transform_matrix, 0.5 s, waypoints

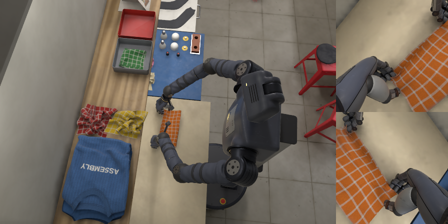R 459 -247 23, -37 -9 -93, 83 41 -37, 28, tips 15 25 124, 21 69 125, 4 68 125, -12 67 122, -27 69 109. L 443 -21 22, -38 -2 -92, -91 17 37, 27, tips 15 -26 124, 21 -68 125, 4 -67 125, -12 -68 122, -28 -68 109. Base. Camera 325 503 1784, 6 -39 -92, -98 -19 1
right matrix: -0.414 0.832 -0.370 0.459 0.906 0.413 -0.086 -0.247 0.081 -0.371 -0.925 0.023; gripper: 0.028; thumb: 0.015 0.025 0.124; index: 0.021 0.069 0.125; middle: 0.004 0.068 0.125; ring: -0.012 0.067 0.122; little: -0.027 0.069 0.109
left matrix: -0.151 -0.911 -0.383 0.443 -0.985 0.172 -0.019 -0.021 0.083 0.375 -0.923 0.022; gripper: 0.027; thumb: 0.015 -0.026 0.124; index: 0.021 -0.068 0.125; middle: 0.004 -0.067 0.125; ring: -0.012 -0.068 0.122; little: -0.028 -0.068 0.109
base: 0.000 0.000 0.000

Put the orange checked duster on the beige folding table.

right matrix: -0.414 0.832 -0.369 0.462 0.906 0.414 -0.086 -0.247 0.082 -0.370 -0.925 0.024; gripper: 0.026; index: 0.021 0.067 0.125; middle: 0.004 0.067 0.125; ring: -0.012 0.068 0.122; little: -0.027 0.070 0.109
left matrix: -0.152 -0.911 -0.383 0.446 -0.985 0.172 -0.020 -0.021 0.084 0.375 -0.923 0.024; index: 0.021 -0.067 0.125; middle: 0.004 -0.068 0.125; little: -0.028 -0.069 0.109
